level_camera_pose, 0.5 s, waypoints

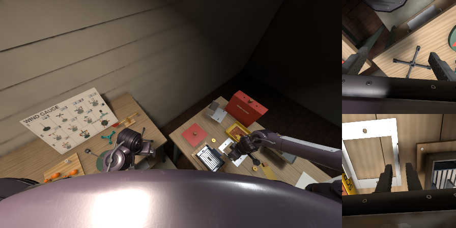R 384 781 187, 0 100 0, -78 0 -63, 23. L -147 610 149, 0 100 0, -100 0 1, 110. Base. Camera 843, 0 84 54, 100 0 0
R596695297500600500422500437023 L463652287500600500400500501110 B500500500

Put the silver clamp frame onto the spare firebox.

R596706297
